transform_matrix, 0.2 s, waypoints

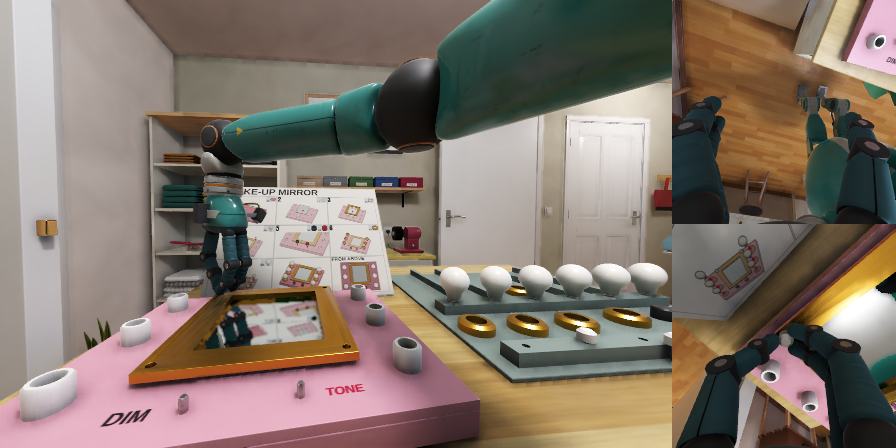R 608 23 62, 3 4 -100, -77 -64 -4, 8, tips 0 -13 145, 12 12 147, -12 12 147. L 320 301 218, 0 0 -100, 0 -100 0, 126, tips 0 75 145, 12 -74 147, -12 -74 147. Base. Head -20 2. Camera 185 -31 173, 94 -34 -3, -34 -94 0
right matrix: 0.637 -0.770 0.026 0.608 -0.771 -0.636 0.036 0.023 -0.011 -0.043 -0.999 0.062; gripper: 0.008; thumb: 0.000 -0.013 0.145; index: 0.012 0.012 0.147; middle: -0.012 0.012 0.147
left matrix: 1.000 0.000 0.000 0.320 0.000 -1.000 0.000 0.301 0.000 0.000 -1.000 0.218; gripper: 0.126; thumb: 0.000 0.075 0.145; index: 0.012 -0.074 0.147; middle: -0.012 -0.074 0.147
base: 0.000 0.000 0.000
head: -0.346 0.028

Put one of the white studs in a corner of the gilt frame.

right matrix: 0.636 -0.771 0.026 0.606 -0.771 -0.635 0.036 0.021 -0.012 -0.043 -0.999 0.063; gripper: 0.013; thumb: 0.000 -0.016 0.145; index: 0.012 0.015 0.147; middle: -0.012 0.015 0.147
